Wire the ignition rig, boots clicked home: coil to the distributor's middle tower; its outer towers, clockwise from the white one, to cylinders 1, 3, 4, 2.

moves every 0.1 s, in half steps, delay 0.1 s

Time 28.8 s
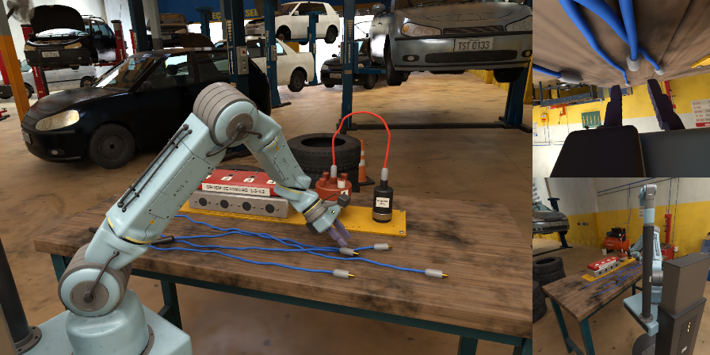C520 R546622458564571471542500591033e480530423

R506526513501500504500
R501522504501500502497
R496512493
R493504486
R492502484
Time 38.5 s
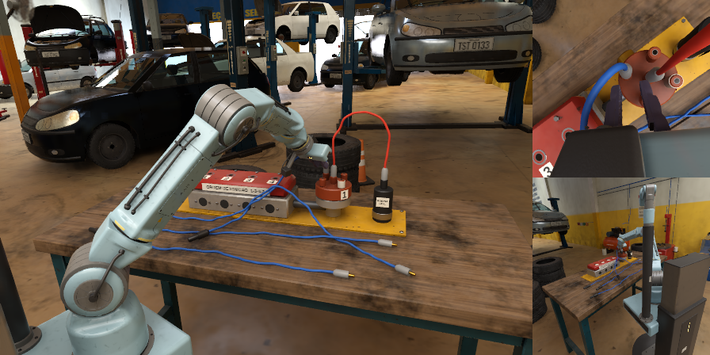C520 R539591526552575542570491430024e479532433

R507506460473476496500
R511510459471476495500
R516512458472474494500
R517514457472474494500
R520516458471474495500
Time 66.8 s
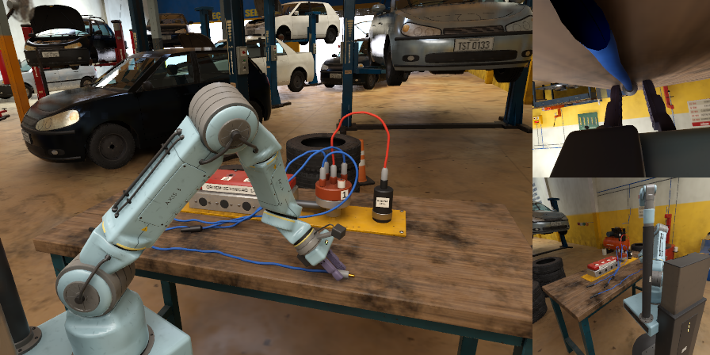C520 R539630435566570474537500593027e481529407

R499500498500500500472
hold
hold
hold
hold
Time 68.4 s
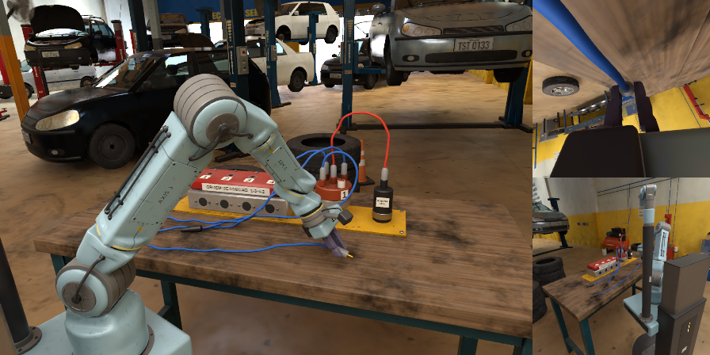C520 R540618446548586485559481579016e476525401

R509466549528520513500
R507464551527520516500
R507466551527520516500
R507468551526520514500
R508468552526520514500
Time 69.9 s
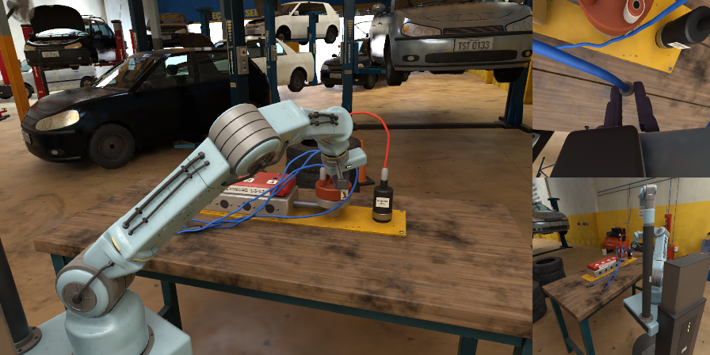C520 R547593489518591538596476512016e489538403

R510474556529520515500
R510478558526520514500
R510480558527520516500
R510486556529520515500e519528511
R509490547528520513500e519526504
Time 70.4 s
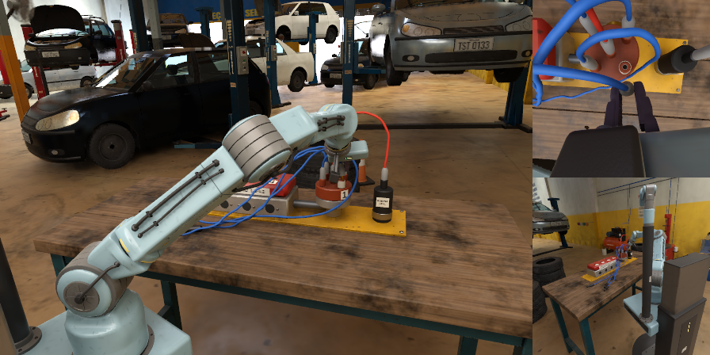C520 R550587506516579559599491486016e495545409

R507496536524518511500
R505502526518514509500
R503502512
R501502504504502502500
hold
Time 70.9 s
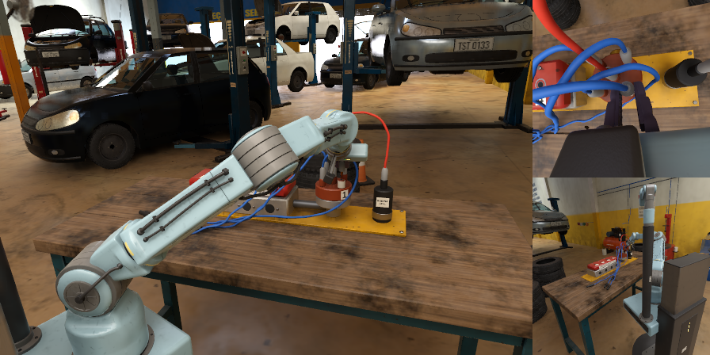C520 R552587512517571568597500476016e497548409

hold
hold
R500508500502500499500
R500516500503500501500
R500516500503500501500
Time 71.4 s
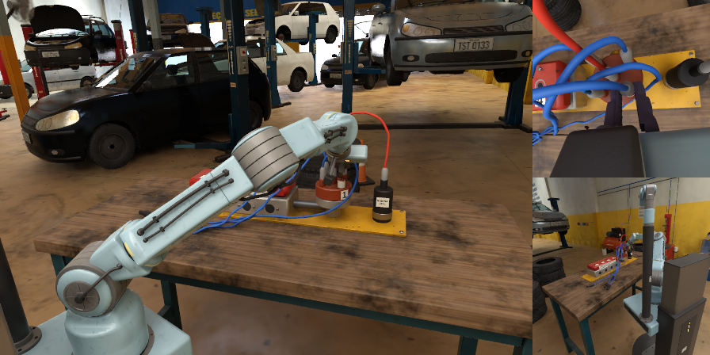C520 R552588512517570569597500475016e497549409

R500510500
R500506500
R500508500
R500508500
R500508500
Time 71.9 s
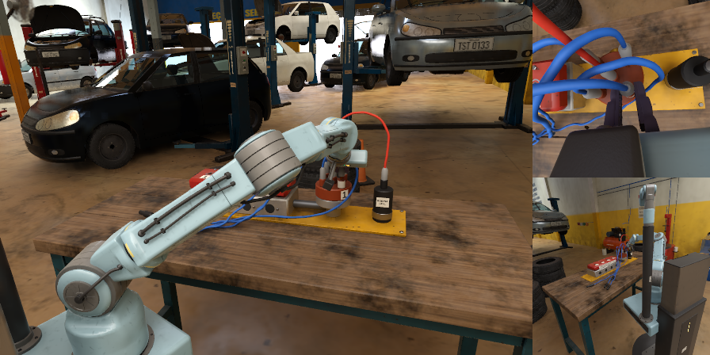C520 R552591512517570570597500475016e498550408

hold
hold
hold
R500510500
R500516500
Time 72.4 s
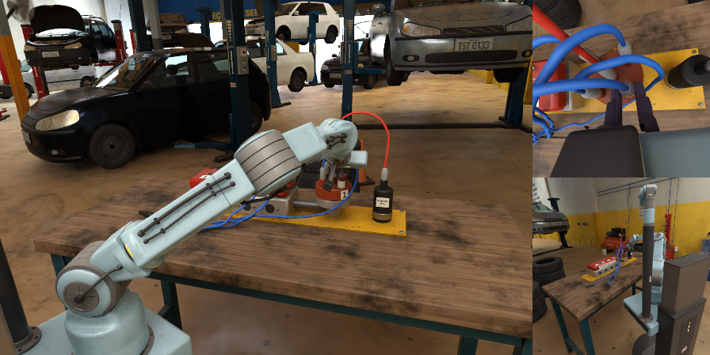C520 R552592512518569570597500475016e498550407

R500522500
R500522500
R500528500
R500534500
hold
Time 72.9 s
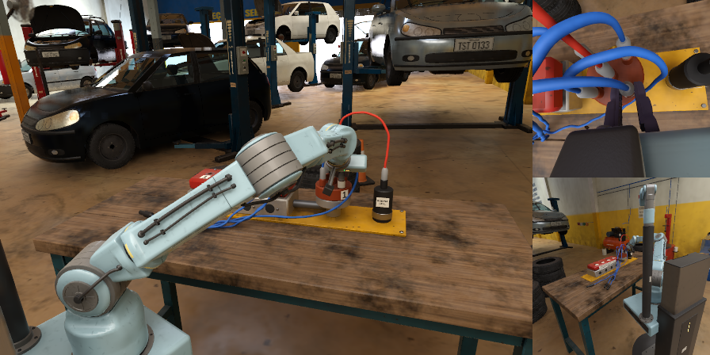C520 R551594512518568571597499475016e499551407

hold
R500520500
R500512500
R500504500
R500500500
R500498500
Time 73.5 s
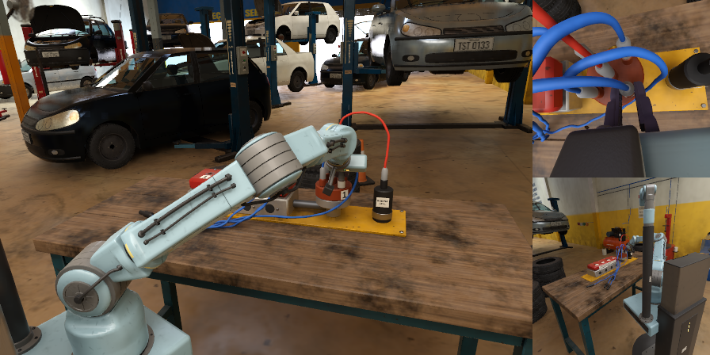C520 R552594512518569570597500475016e499551407

hold
hold
R500498500500500500510
R500498500500500500504
hold
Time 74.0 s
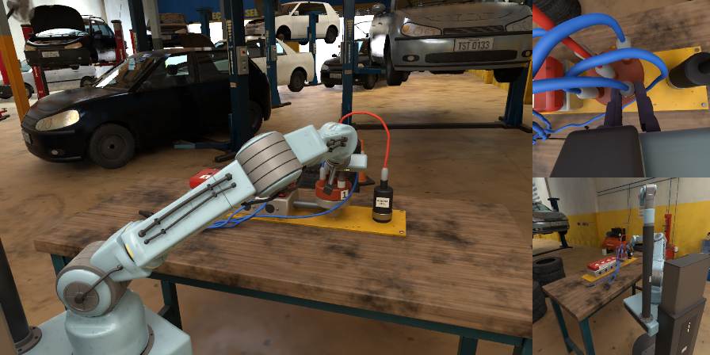C520 R551594512517570570597500476021e499551407

hold
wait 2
R497500499
R496500501500500500504
R494500499
R496498493
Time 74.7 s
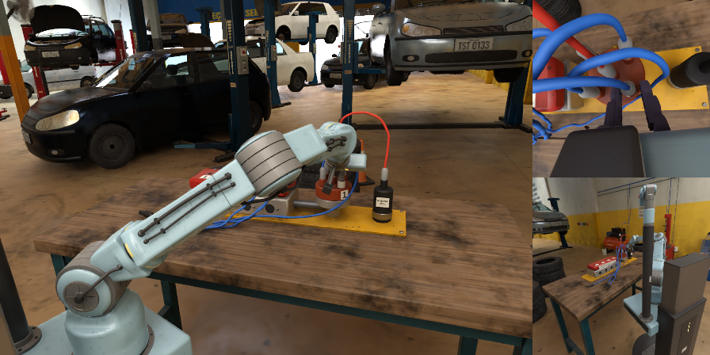C520 R551594512517570570597500475024e499550407

R495492482
R494486473499500503500
R491482468497506507500
R487480466494512513500
R475472454490518521500
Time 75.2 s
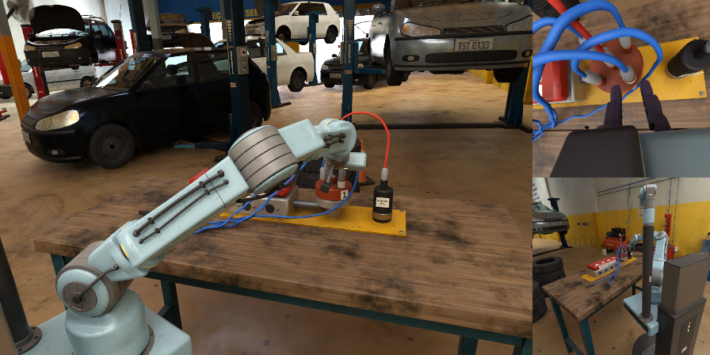C520 R549591506517571568596503472024e496547403

R464468442489520527503
R441466440489522527500e450444464
R423470445489522527500
R407478461489522527500
R398488476488522529500
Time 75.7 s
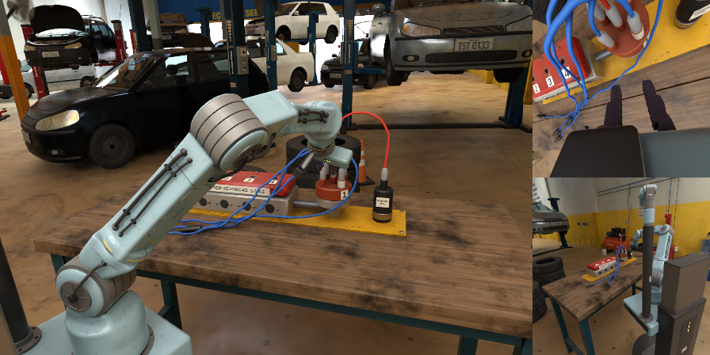C520 R534582491512580558585522452027e484533395

R396498492487522528500
R394504503487522528504
R392510511487522528500e448462520
R394514517488522529505e455470523
R397516522490522528500e459474529
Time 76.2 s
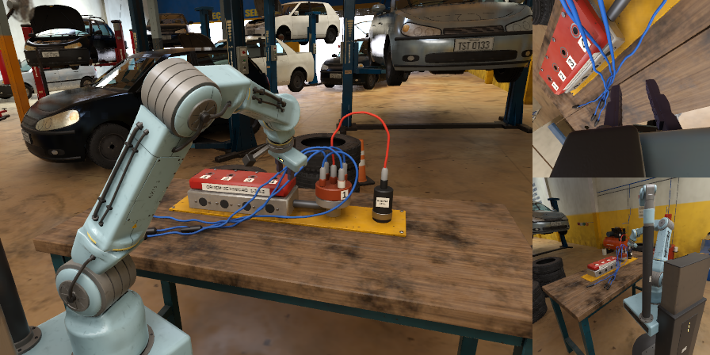C520 R505582491502588548565536432032e466518397

R398518527489522527500e463478534
R399522529487522528500e469482537
R401524532487522528503e478488539
R402524534489522527500e483492540
R405526534489522527500e488496539
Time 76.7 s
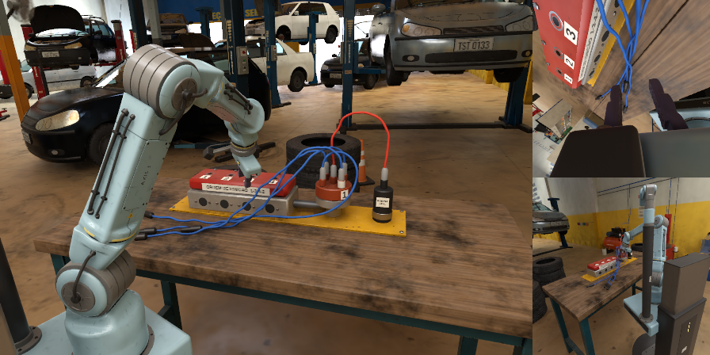C520 R475589500487591539535541416035e456512408

R406526539489522527500e493500543
R407528540489522527500e498504544
R408530539489522527500e502506547
R411530540489524527503e504510550
R411530542489524527500
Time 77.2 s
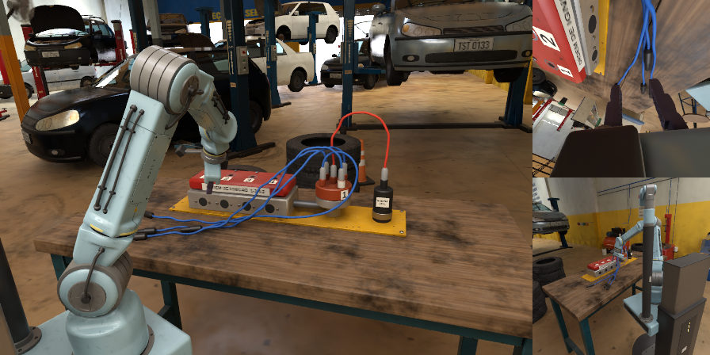C520 R452596510473590535508538408035e455513419

R411532542490522528500
R412534544492522527500
R413536543490522525500
R413536546489522527500
R414538547489524527500
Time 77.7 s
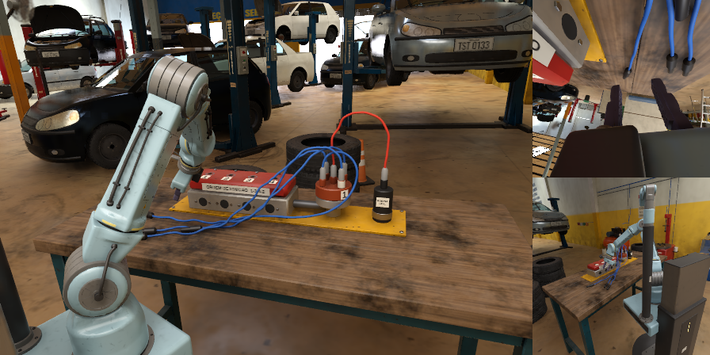C520 R427605523458584534479527406038e457518435

R417540548490524525500e511538572
R417540545492522527500e513544570
R427540541490522528500e513546566
R438540536490522525500
R457536529493520522500
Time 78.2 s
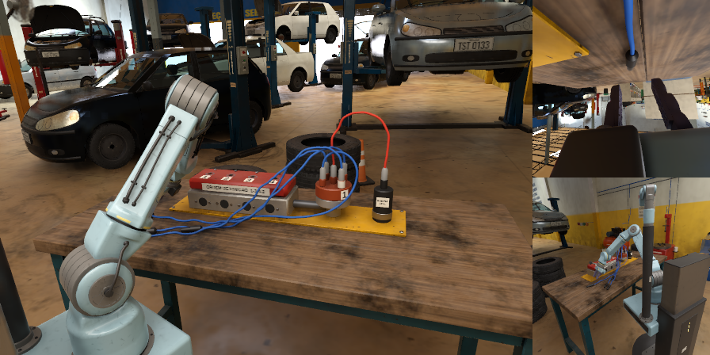C520 R403618536444574537451507413038e459531458

R474530519495516518500
R488516508498508511500
R497504502499502503500
hold
hold
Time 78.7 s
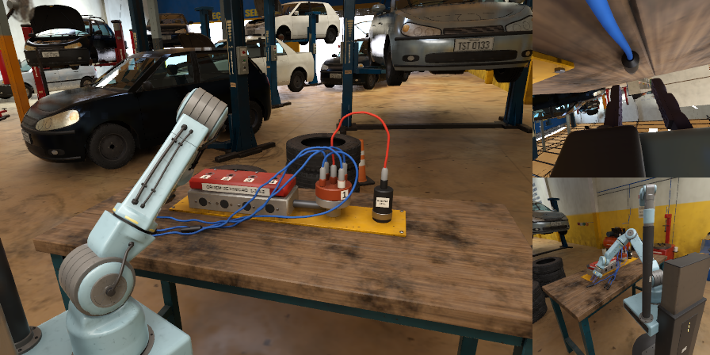C520 R399622539441571539445500417038e462536463

R497522499501500502494
R492544498501500502493
R493544500
R497530499
R502516499
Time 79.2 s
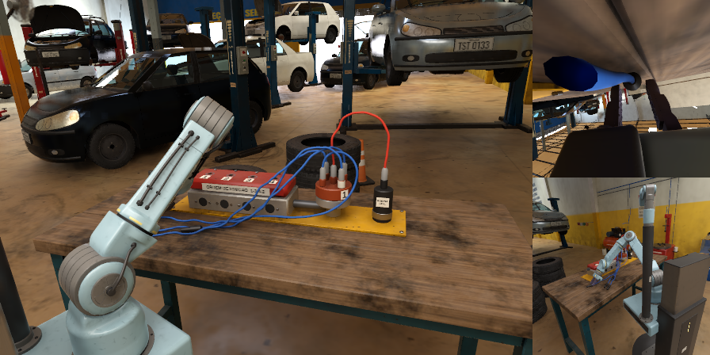C520 R398630538441570539445500417031e464542466

hold
R500500500
R500500500500502500469
hold
hold
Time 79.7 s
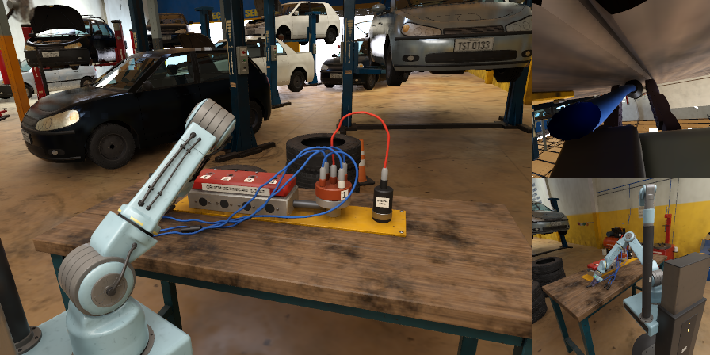C520 R398631538441570540444500417023e465543467

hold
hold
hold
hold
hold
R503486501501494490500
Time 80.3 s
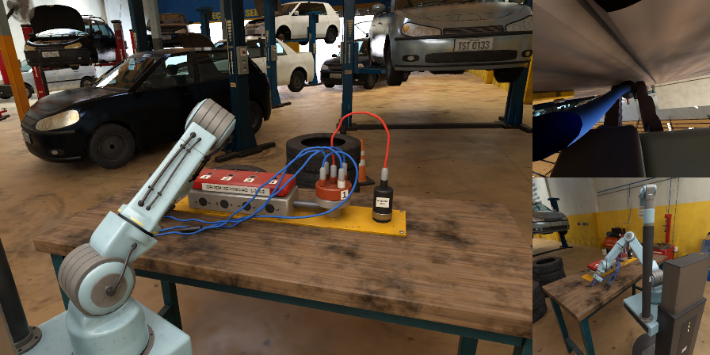C520 R398631538441570540444500417019e465543467

R507468500502488482500
R518452495502484474500
R534444494501482468500
R549436494502480467500
R559436492502480467500e455446453
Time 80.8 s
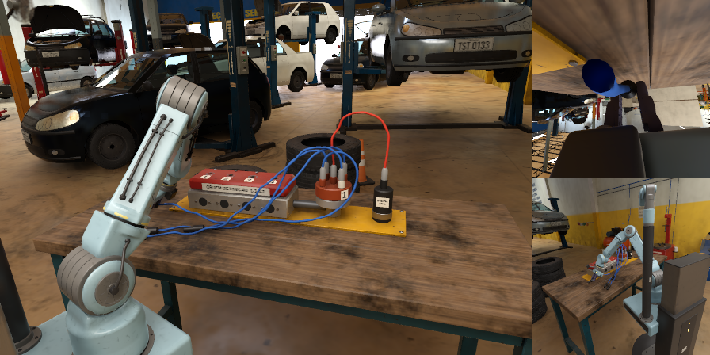C520 R403620538452581534457512410019e451529461

R571440491502480467500
R574446492501482466500
R575450491501482466500
R578452491502480467500
R581456492502480467500
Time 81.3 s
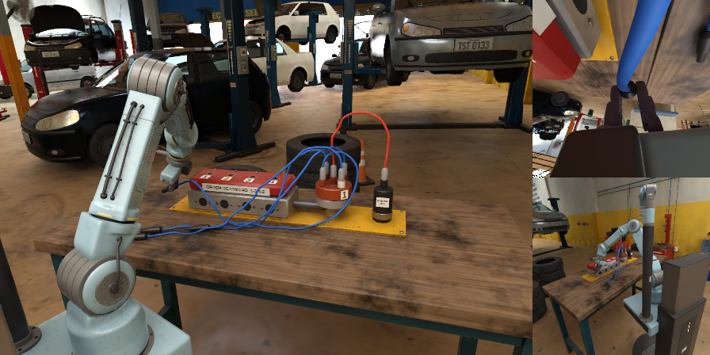C520 R423604535474592529480524405019e441517450

R581460492501480466500
R581460492501480466500
R585462494502480467500
R586466496502480467500
R586468496501480466500
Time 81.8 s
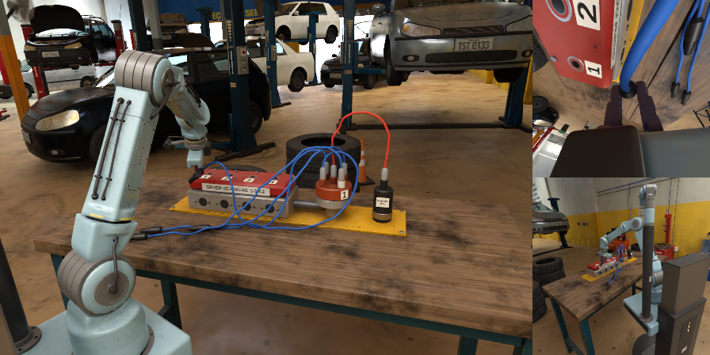C520 R448592532501596528509527404019e438513442

R586470496501482466500
R584474497502482467500
R588476499504480466500e512500489
R589480501504480466500
R589486504502480467500
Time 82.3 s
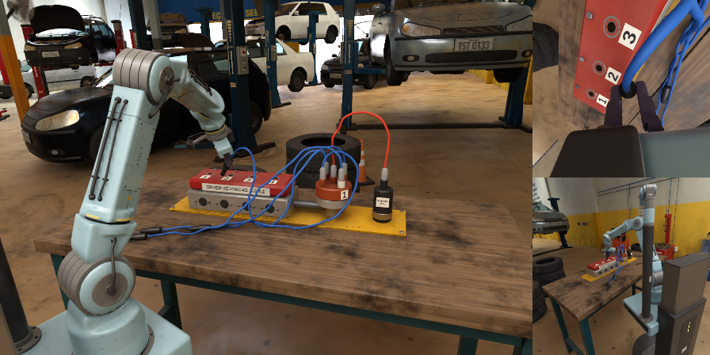C520 R470585531523592531533523408019e439512440

R588492506502482467500
R590498510504482466500
R586506515504480466500
R577516519502480467500
R565524522503482469500
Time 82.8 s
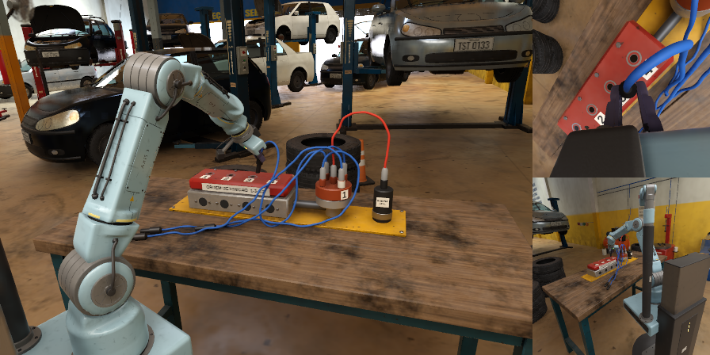C520 R494584534544581539555510417019e444514441

R545526521504486473500
R528524517503488479500
R512514511501492487500
hold
hold
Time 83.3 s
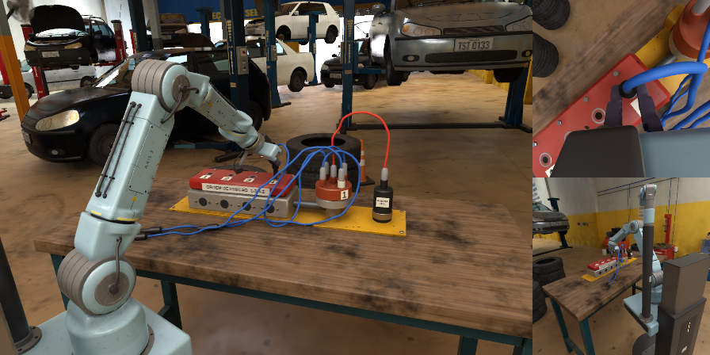C520 R503589538554571546565500424019e445518448

hold
hold
R498502501499500498500
R498504501499500496500
R498506501499500496500
R498506501499500498500
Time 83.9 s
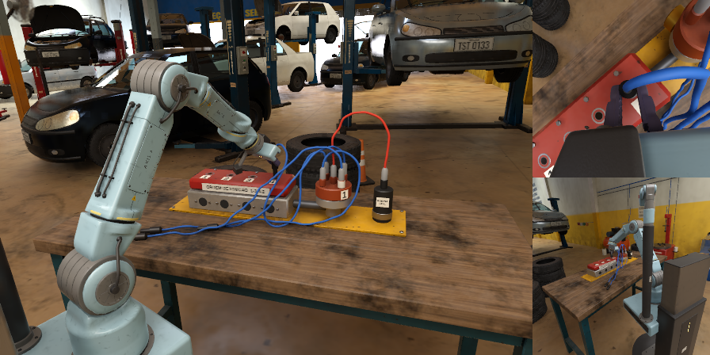C520 R503590538555570546565499424019e444518448

R500508500
R500508500
R500506500
R500506500
hold
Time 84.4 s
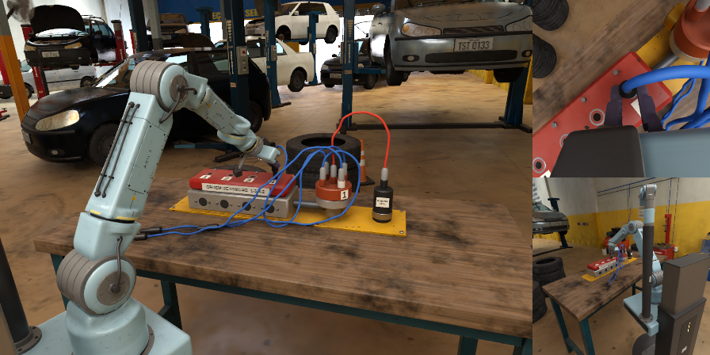C520 R503592538555570545565498424019e444518450

R500502500
hold
hold
R500508500
R502518499
R502524499
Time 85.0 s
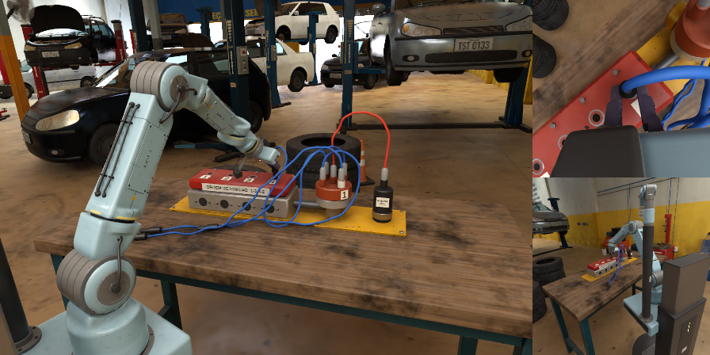C520 R503593538555570545565498424019e444518451

R502526499
R502528499
R502530499e507510510
R502536499
R502536499
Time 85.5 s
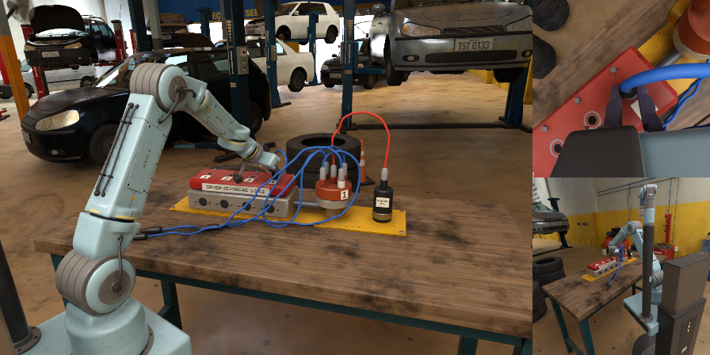C520 R503598538556569546565498424019e444520453

R502526499
hold
R502520499
R502512499
R502504499
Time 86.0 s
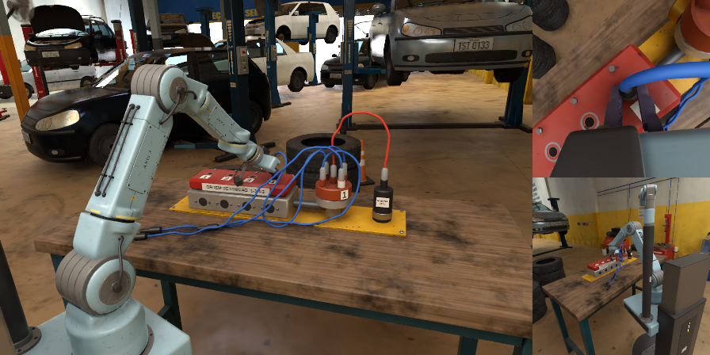C520 R503598538556569546565498424019e443520453

R502500499
R501498497
hold
hold
R501498497500500500510
R501498497500500500505
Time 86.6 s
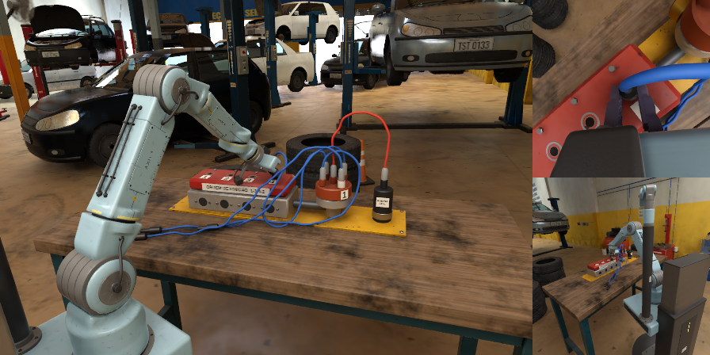C520 R503598538555570546565498424019e444520452

hold
hold
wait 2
R498498501
R497498502500502500503
R494498502
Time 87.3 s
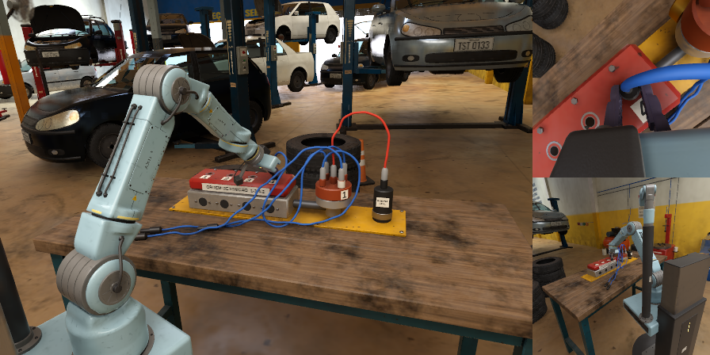C520 R503598538555570546565498424024e444520452

R493498497
R488492489
R479486483498500501500
R472484480496502508500
R468484480492506517503
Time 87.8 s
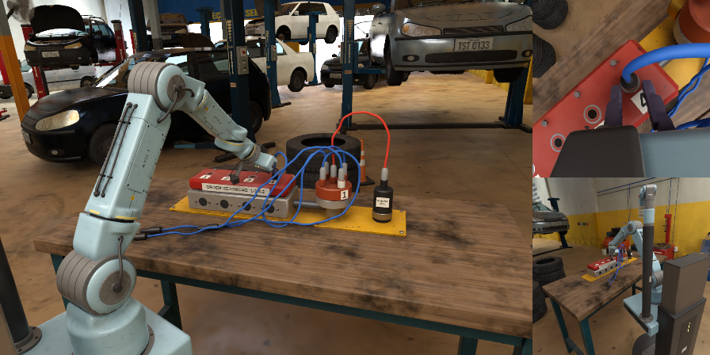C520 R500596536555570545565498424027e442518450

R454484478489508524500
R436482473488508529500
R421482468486510533500
R413484466486510533500
R410486469485510532500
